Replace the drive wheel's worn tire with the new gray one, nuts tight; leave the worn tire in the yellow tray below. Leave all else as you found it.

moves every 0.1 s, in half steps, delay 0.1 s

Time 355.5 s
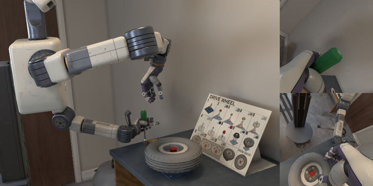C513 R508588606529594481422534552039t515519625i521573626m504574626r488575621l472577609e497522528 L508645698595504532532494405069t515495624i521410625m504411625r487410621l473412609e394624669

hold
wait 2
Lt500498500i500507500m500508500r500507500l496494498
Li500516501m500513501r500516500l494505502
Li502511502m499513501r498515501l498518504
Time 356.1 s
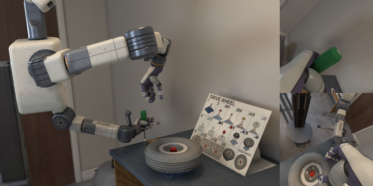C513 R508588606529594481422534552039t515519625i521573626m504574626r488575621l472577609e497522528 L508645698595504532532494405061t515494624i521418626m504418626r487417622l470412610e394624668

Li501519497m500518495r499519497l499518503
Li501519496m501518494r500518495l502518501
Li500519495m501517493r502517494l505517499
Li498517493m501516491r502516492l506516498
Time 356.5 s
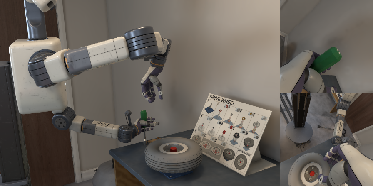C513 R508588606529594481422534552039t515519625i521573626m504574626r488575621l472577609e497522528 L508645698595504532532494405037t515493624i523441623m505440620r487441617l472440613e394624668

Li498517491m500515490r502515491l505512497
Li498516490m500514489r502514490l503508498
Li498515489m501513488r502513489l503507497
Li498511490m500512487r502512488
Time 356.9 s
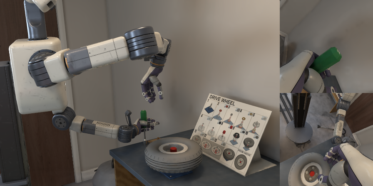C513 R508588606529594481422534552039t515519625i521573626m504574626r488575621l472577609e497522528 L508645698595504532532494405017t515493624i520462610m505459606r490460605l477454609e394624668

Li499506492m500510487r501511487
Li500503494m500509486r501509487l502504497
L502498500i500502495m500507487r501508486l502504497
L508494500i500502494m500503489r501506487l502504497
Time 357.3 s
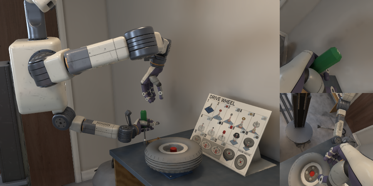C513 R508588606529594481422534552039t515519625i521573626m504574626r488575621l472577609e497522528 L508645698595504532532494405007t515493624i519469601m505472588r491473587l479460605e394624668

L510494501i500501494m500500492r501503489l503504496
L506496500i500501494m500498494r500500492l502504496
Li500500495m500498495r500499494l502503496
Li500500495m500498495r500498495l501503496
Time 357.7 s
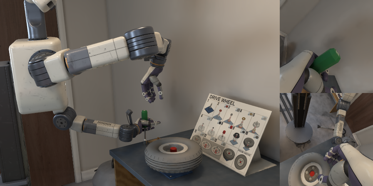C513 R508588606529594481422534552039t515519625i521573626m504574626r488575621l472577609e497522528 L510644698595504532532494405007t515493624i519471593m505471578r492475575l482465601e395624668

Li500500495m500497495r500498495l502503496
Li500500494m500497495r500497495l502503495
Li500499494m500497495r499497495l502503495
Li500499495m500497496r499497496l501503495
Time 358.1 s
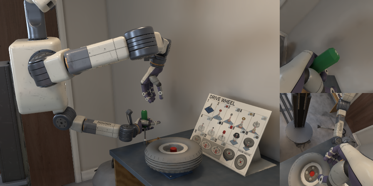C513 R508588606529594481422534552039t515519625i521573626m504574626r488575621l472577609e497522528 L510644698595504532532494405009t515493624i519470585m505467572r492471568l483469595e395624668

Li500499495m500497495r499497496l501502495
Li500499495m501497496r500496496l501502495
Li500498495m501497495l501502495
R500500500500492500500 Li500498495m501497495r500496497l501502494
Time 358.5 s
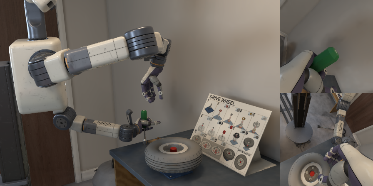C513 R508588606529594481422534552039t515519625i521573626m504574626r488575621l472577609e497522528 L510644698595504532532494405011t515493624i519469578m506465570r491468564l484471589e395624668

R499500496500452500500e503504513 L500498498500506500500i500498495m500497495r500496497l502502494
R500500494500406500500 L499494496500512500500i500498496l502502493
R500500494500380500500e507512531 L496488493500522500500i501497496m499497495r499496498l502502493
R499500496500374500500 L495484488500530500500
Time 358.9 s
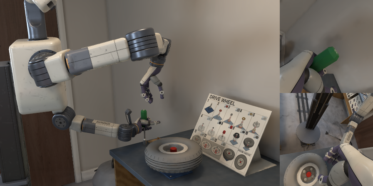C513 R509588605534594498406535505039t515519625i521573626m504574626r488575621l472577609e498524531 L510643697597504524524494403013t515493624i519466572m506465569r491467562l483473582e392623671

R501500496500376500500e504504526 L495482486500536500500
R503500495498374500500 L496480484500540500500
R503500495498376500500e500494515 L498480485500540500500i500497495r500496496l501499496
R505500495500382500500 L498480483500540500500m501497495r501496496
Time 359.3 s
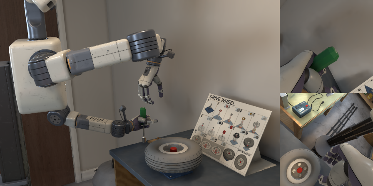C513 R509588605524594525436535431039t515519625i521573626m504574626r488575621l472577609e498524535 L509639693600503498498494400014t515493624i520464571m505464569r490466562l483473580e384620682

R502500499500424502500 L498480485500540500500i500498496l502499497
L498480485500540500500m501497495r502496497
R500500500 L498480485500540500500m500497494r502495497l502499498
L500480484500540500500r501495498
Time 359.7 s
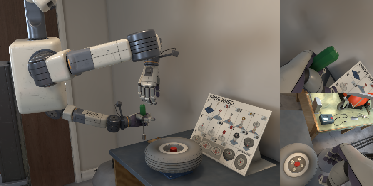C513 R509588605513594531462534414039t515519625i521573626m504574626r488575621l472577609e498525535 L509635689596503471471494405014t515493624i520463570m506464569r491466561l483472577e379614694

L501480482502540500500
R500500500500500498500 L500476475502540500500
L503474466500540502500
R500500500500500500500 L504472453500540502500
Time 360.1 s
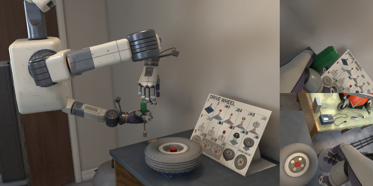C513 R509588605514594531462534414039t515519625i521573626m504574626r488575621l472577609e498524535 L508631682584503446446494416014t515493624i520463570m506464569r491466562l483472576e379607703

L506470444500540500500
L508468436500540500500
L509466432500540500500
L509466432502540500500
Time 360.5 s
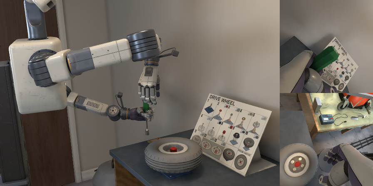C513 R509588605514594531462534414039t515519625i521573626m504574626r488575621l472577609e498524535 L509624669566503425425494434014t515493624i520463570m506464569r491466562l483472576e385599712

L509466432502540500500
L509466434500540500500
L509466434500540500500
L509466432500542500500
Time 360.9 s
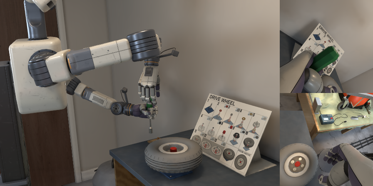C513 R509588605514594531462534414039t515519625i521573626m504574626r488575621l472577609e498524535 L510618655543503410410494457014t515493624i520463570m506464569r491466562l483472576e399587720

L510466430500542500500
L510466430500540500500
L510466430502540500500
L510466428500538502500
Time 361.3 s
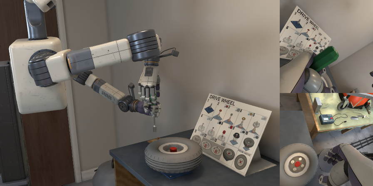C513 R509588605514594531462534414039t515519625i521573626m504574626r488575621l472577609e498524535 L511611640516503401401495484014t515493624i520463570m506464569r491466562l483472576e416576721

L515470425496534501500
L520478421487526501500
L528488414473510501500
L534500410462496505500
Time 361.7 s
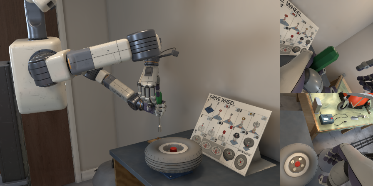C513 R509588605514594531462534414039t515519625i521573626m504574626r488575621l472577609e498524535 L514606625499493400400494502014t515493624i520463570m506464569r491466562l483472576e431574714

L534512418461488507500
L528516433466486506500
L517518457479488503500
L508516477489494501500
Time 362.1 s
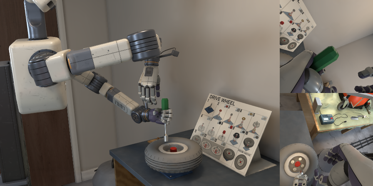C513 R509588605514594531462534414039t515519625i521573626m504574626r488575621l472577609e498524535 L520608611506471405401490497014t515493624i520463570m506464569r491466562l483472576e434590700

hold
hold
hold
hold
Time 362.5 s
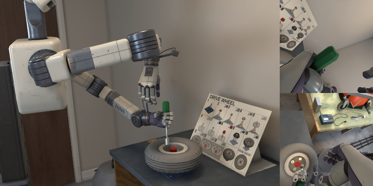C513 R509588605514594531462534414039t515519625i521573626m504574626r488575621l472577609e498524535 L521609610507469405401490496014t515493624i520463570m506464569r491466562l483472576e434591699

hold
L497510497500498500500
R500502498 L493520496
L493524494
L497520495
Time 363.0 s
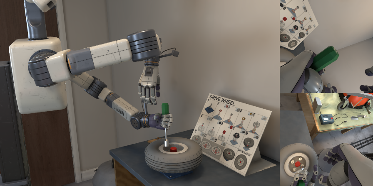C513 R509588605514594531462534414039t515519625i521573626m504574626r488575621l472577609e498525535 L520612609508469405401490495014t515493624i520463570m506464569r491466562l483472576e433593698

L499518496
L499512498
L500508500
L500504500
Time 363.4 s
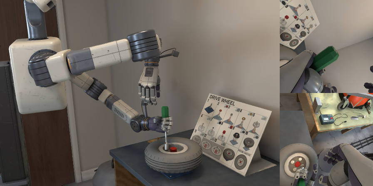C513 R509588605514594531462534414039t515519625i521573626m504574626r488575621l472577609e498525535 L519615609508469405401490495014t515493624i520463570m506464569r491466562l483472576e433594696

L499502496
L500500494
L500500492
L499500489502500500500
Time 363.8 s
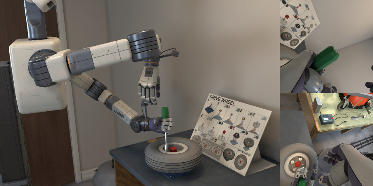C513 R509588605514594531462534414039t515519625i521573626m504574626r488575621l472577609e498525535 L519616608508469405401490495014t515493624i520463570m506464569r491466562l483472576e433595696

L499502481511500499500
L497504470521500497500
L497506464527500499500
R502502500 L497508464529500499500
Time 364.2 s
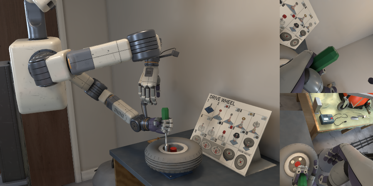C513 R509588605514594531462534414039t515519625i521573626m504574626r488575621l472577609e498525535 L519617603508481402401492494014t515493624i520463570m506464569r491466562l483472576e434595696

R516522510 L496514466529500499500
R532544521e505518530 L498518468529500499500
R542558527 L498516477523500500500
R543558526 L499512487513500499500
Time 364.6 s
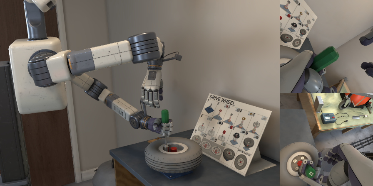C513 R514595609513594531462534414039t515519625i521573626m504574626r488575621l472577609e499528540 L519621597507500400400494493014t515493624i520463570m506464569r491466562l483472576e434595695

R529558518 L500506494506500500500
R514556508
R504548501
R500538500
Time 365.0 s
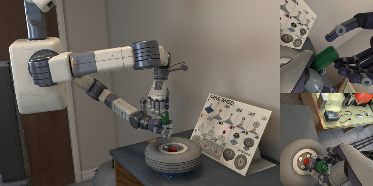C513 R518606611513594531462534414039t515519625i521573626m504574626r488575621l472577609e500535544 L519622596507503400400494493014t515493624i520463570m506464569r491466562l483472576e434595694

R500522500
R500508500
hold
hold
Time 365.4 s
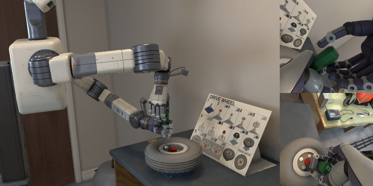C513 R518609611514594531462534414039t515519625i521573626m504574626r488575621l472577609e500537544 L519622596507503400400494493014t515493624i520463570m506464569r491466562l483472576e434595694

hold
Rt500506500i500494500m500494500r500495500l500495500 L502500499
R500500500500502500500 L505500497502500500500
Rt500505500i500494500m500494500r500495500l500495500 L505500497
Rt500501500i500497500m500498500r500494500l500494500
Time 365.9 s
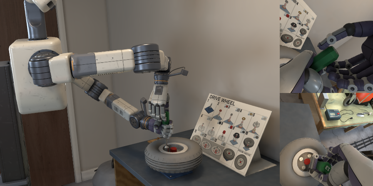C513 R518609611514594531462534414031t515524625i521570626m504568626r488570621l472572609e500537544 L519622596507503400400494493014t515493624i520463570m506464569r491466562l483472576e435595694

R500500502t501517495i500489497m500496498r500493500l500493500
R500500502t503533488i499481494m500492497 L500500498500500500500
Rt504538484i499477492m501490496
Rt503532487i499478493m501492497
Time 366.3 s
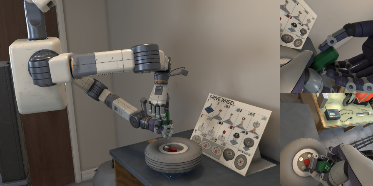C513 R518609611514594531461534414026t516527624i521569626m503567625r488563621l472565609e500537544 L519622596508504400401494492014t515493624i520463570m506464569r491466562l483472576e434596694

Rt501525491i499481494r500498500l501498500 Li500502505m500501508r500500510l499494501
Rt501522493i498483496m501493498 Lm500499510r500499511
Rt501519494i498485496l500499500 Li500502506m500497512r500498511l499494501
Rt502518495m500493498 Li500502505m500500508r499497512l501498496
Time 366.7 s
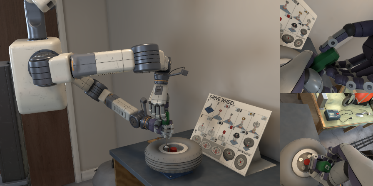C513 R518609611514594530461533414026t515528624i522570626m504567625r488561621l473563609e500537544 L519622596508504400401494492013t515493624i520465575m506464577r491466570l481467577e434595694

Rt502517495i499485496 Li500502505m500504504r499500508l502501495
Rt502516495i499486496m500494498 Li500502504m500504500r500504503l502502496
Rm501495498 Li499502503r500505500
Rt501516496i499485496 Lr500504498
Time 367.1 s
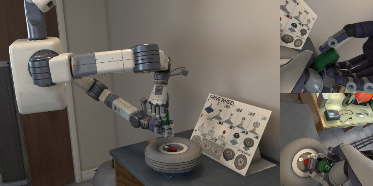C513 R518609611514594531461533414026t515527624i521570626m503567625r488561621l472563609e500537544 L519622596508504400400494492011t515493624i520468581m506467583r491467580l481467573e435595694

Rt501519494i499483495m501494498
Rt502522493i499481495m501493498 Ll501500500
Rt502523493
hold
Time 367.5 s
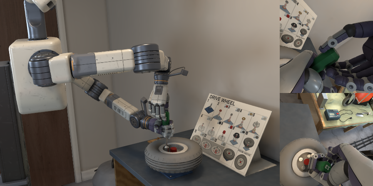C513 R518609611514594531461534414026t515527624i522570626m504567625r488561621l472563609e500537544 L519622596508504400400494492010t515493624i519469582m506467582r491469579l481468572e435595694

Rt502522493 Lr500500499
Rt501520494i499483495
R501500502500504498500t501518495i499485496m500494498 L501504502
R501500502500510498500t501517495i498484496 L504506507500498500500
R500500502502520499500e500496500 L509506506500484500500e469536486
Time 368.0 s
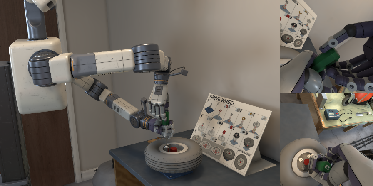C513 R518609611515594530459533415026t515527624i522570626m504567625r488561621l472563609e500537544 L520622596508504400400494492010t515493624i519469582m506467582r491469579l481468572e435595694

R500500500502530500500t502510497i499488497m501496499 L512502501498470500500
R498500500500540500500 L511498499498462500500
R496500501500558498500t502511497 L514498503500458500500
R497500503500576498500t503515496i499488497e501506494 L514500510500456500500e418578402
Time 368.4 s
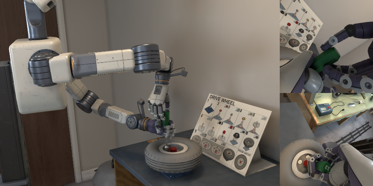C513 R518609611523594524437533430026t514526624i522569626m504567625r488561621l472563609e500537544 L523622597530503405405494470010t515493624i519469582m506467582r491469579l481468572e417614679

R499500504502592499500t505523493i499484495m500494498 L513506514502458500500e406572344
R500500506502604499500 L513502514500466500500e428550370
R500500506500614498500t504519494i499485496 Le457524425
R501500504500620498500t504522493i498484495
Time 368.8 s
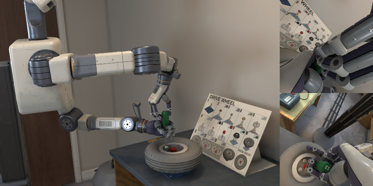C513 R518609611534594504407534488026t515527624i522569626m504566625r488561621l472563609e500538542 L525623599547504412412494453010t515493624i519469582m506467582r491469579l481468572e405623660

R502500507500618498500t504525492i498482495m500493498e500494469
R502500507502618499500
R505500503500620498500e497480464
R506500501500622498500t504523493i499483495m501494498
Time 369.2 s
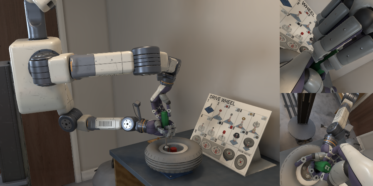C513 R518609612526594478428534560025t514527624i521569626m503566625r488561621l472563609e500537536 L526623599547504412412494453010t515493624i519469582m506467582r491469579l481468572e405624659

R506500501500620498500t504520494i499485496
R506500500499618498500t504519494i499486496m501495498e494464474
R506500500499618498500t504517495
R507500498499618498500e493450494
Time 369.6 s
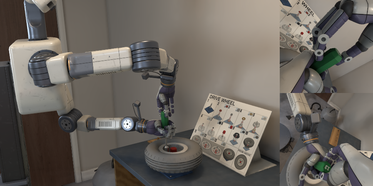C513 R518609612501594466496534594026t515527624i521569626m504566625r488561621l472563609e499531531 L526623599547504412412494452010t515493624i519469582m506467582r491469579l481468572e405624659

R505500497498616500500i499485496
R505500497498614500500e493452513
R505500495500614500500t502514497i499487497m500496499
R503500495500616500500t502515496i499486497e493458527
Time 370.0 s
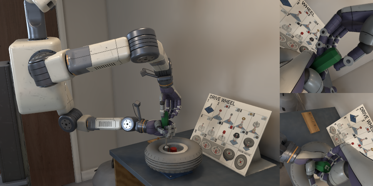C513 R519609612477594475564534569026t516527624i521569626m504566625r488561621l472563609e497522532 L526623599547504412412494453010t515493624i519469582m506467582r491469579l481468572e405624659

R501500494498620500500t502514496i499487497
R501500496498620500500m501497499
R501500496500620500500i500488497e496480540
R500500494500622502500t502514497
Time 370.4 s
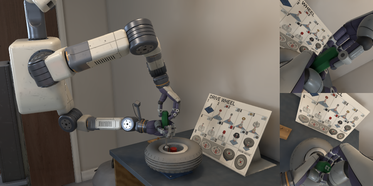C513 R519609611466594501594534499026t515526624i521569626m504566625r488561621l472563609e496516538 L526623599547504412412494452010t515493624i519469582m506467582r491469579l481468572e405623659

R498500493500620502500t503516496i499487497e497490543
R497500495500620502500t503519495i499485496m500496499
R495500497500620500500t503516496i499487497m500497499
R495500497500620500500t503517495i499486496m500496498e505524520
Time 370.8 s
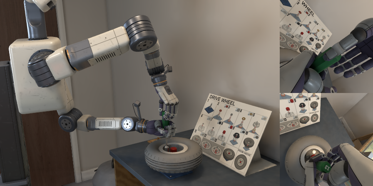C513 R519609611478594526562534429026t515527624i522569626m504566625r488561621l472563609e496516546 L526623599547504412412494453010t515493624i519469582m506467582r491469579l481468572e405623659

R494500499500610500500t503514496i499487497m500497499
R498500500500570502500t503516496
Rt503518495i499486496m501496499
Rt503513497i499488497m501497499
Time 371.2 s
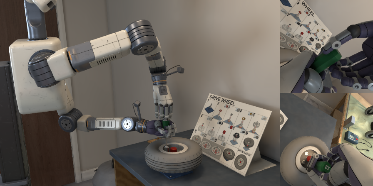C513 R519609611493594533519533408026t515527624i521569626m504566625r488561621l472563609e497519548 L526623599547504412412494452010t515493624i519469582m506467582r491469579l481468572e405624659

R500500500502500500500
Rt503512497
R500500500i499489497m500498499
R500500500500498500500t501506499i499495499m500499500
